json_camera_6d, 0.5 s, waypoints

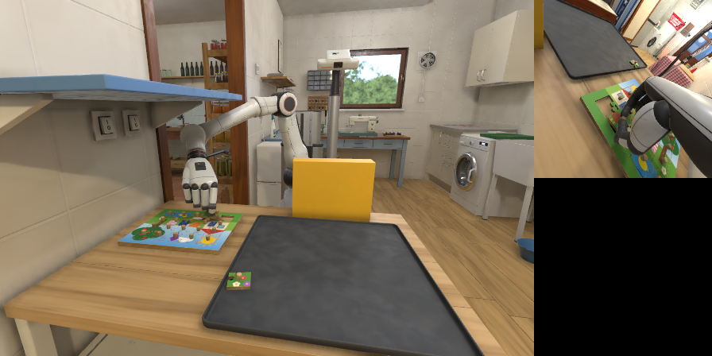R -194 124 893, 3 98 21, 32 19 -93, 0, tips 24 51 154, 26 79 156, 9 64 89, -15 61 79, -31 59 72. Base. Camera 377, -1 -97 -26
{"arm": {"position": [-0.194, 0.124, 0.893], "rotation": [0.947, -0.091, 0.309, 0.321, 0.191, -0.927], "gripper": 0.000, "thumb": [0.024, 0.051, 0.154], "index": [0.026, 0.079, 0.156], "middle": [0.009, 0.064, 0.089], "ring": [-0.015, 0.061, 0.079], "little": [-0.031, 0.059, 0.072]}, "base": [0.000, 0.000, 0.000]}

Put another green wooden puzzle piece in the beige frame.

{"arm": {"position": [-0.193, 0.126, 0.893], "rotation": [0.952, -0.084, 0.296, 0.307, 0.194, -0.932], "gripper": 0.001, "thumb": [0.025, 0.057, 0.151], "index": [0.027, 0.072, 0.153], "middle": [0.009, 0.064, 0.089], "ring": [-0.015, 0.062, 0.079], "little": [-0.030, 0.059, 0.072]}, "base": [0.000, 0.000, 0.000]}
